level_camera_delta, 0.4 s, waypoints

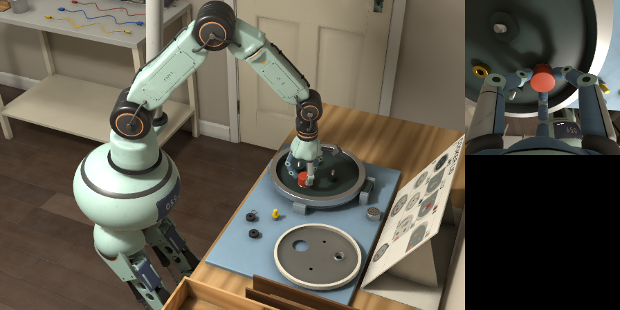R 182 1132 1404, 0 100 0, -77 0 -63, 34, tips 0 -25 146, 23 11 146, -20 13 146. Base. Camera 2045, -2 60 80, 100 3 0

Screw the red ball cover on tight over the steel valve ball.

R500500500500494500485t500519492i473489486m523483486 B500500500
